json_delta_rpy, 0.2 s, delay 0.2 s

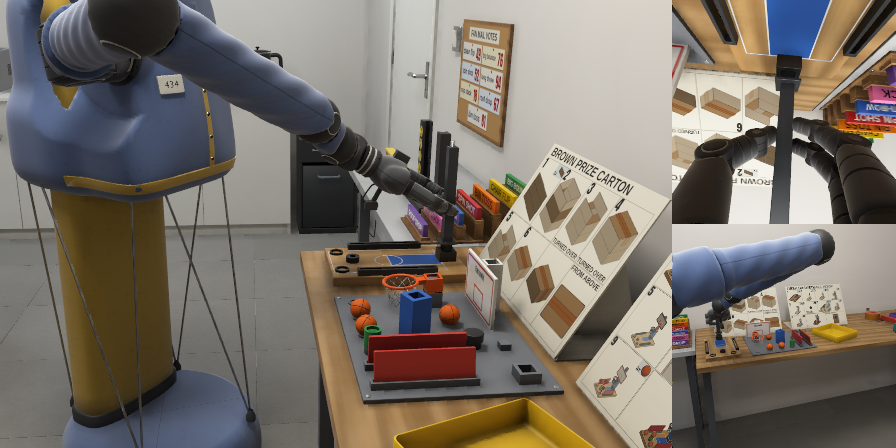R 783 73 130, 67 55 -50, -64 77 -1, 14, tips 0 -18 176, 15 18 177, -15 18 177. Base. Camera 1294 -1224 534, -49 82 -31, 86 52 2

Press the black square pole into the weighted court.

{"arm": {"position": {"x": -0.3, "y": 0.4, "z": -4.4}, "grip": 0.00}}
